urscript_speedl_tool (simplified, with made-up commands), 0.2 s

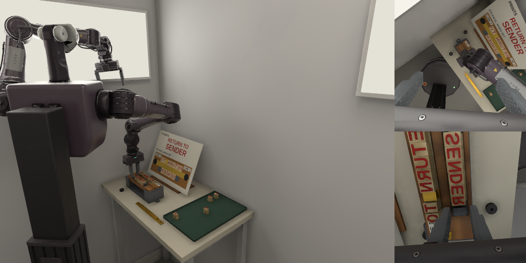R -369 635 1344, 0 100 0, -75 0 -66, 28. L -457 126 1365, 10 99 12, 99 -10 3, 110. Base. Camera 738, 0 28 96, 100 1 0

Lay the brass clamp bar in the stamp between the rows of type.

right: speedl(in_tool([0.135, 0.038, -0.049, 0.00, 0.00, 0.00]), a=5)
right: rq_move(191)
left: speedl(in_tool([0.000, -0.002, 0.000, 0.00, 0.00, 0.00]), a=5)
left: rq_move(0)
set_base([0.000, 0.000, 0.00])
